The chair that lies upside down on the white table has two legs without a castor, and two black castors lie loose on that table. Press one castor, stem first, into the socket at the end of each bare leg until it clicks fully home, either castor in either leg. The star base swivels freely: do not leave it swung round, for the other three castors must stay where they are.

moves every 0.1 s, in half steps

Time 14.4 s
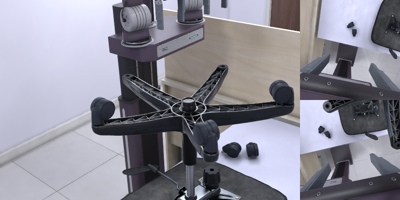C526 R513619649500600500432500426110e478552703 L561618692500600500432500426110e545555754

R499498502 L499500502
R499504502 L499504502
R501516502e500518500 L501516502e500518500
R501532502e500536500 L501532502e500536500
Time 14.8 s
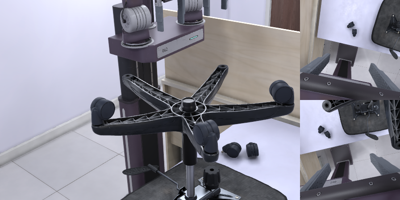C526 R513621650500600500432500426110e478553702 L561621692500600500432500426110e545556754

R501546502e500546500 L499546502e500546500
R499554502e500544500 L500554500e499544502
R499550502e500542500 L501550502e500542500
R499540502e500542500 L501540502e500542500
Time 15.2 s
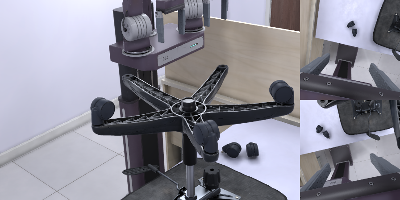C526 R513632649500600500432500426110e478563703 L561632692500600500432500426110e545566754

R499538502e500542500 L499538502e500542500
R499540502e500542500 L499542502e500542500
R501538502e500542500 L499538502e500542500
R501526502e500542500 L499526502e500542500
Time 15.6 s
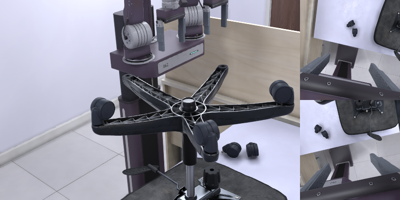C526 R513640650500600500432500426110e478572703 L561640692500600500432500426110e545575754

hold
hold
R499500502
hold
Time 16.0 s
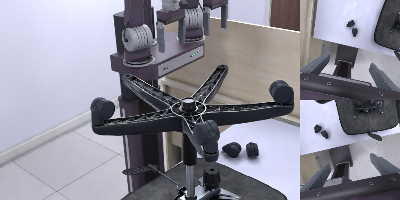C526 R513641649500600500432500426110e478575703 L560640692500600500432500426110e545578754

hold
L502504501500500500460
L509526496502504501460
L520552489504510501460
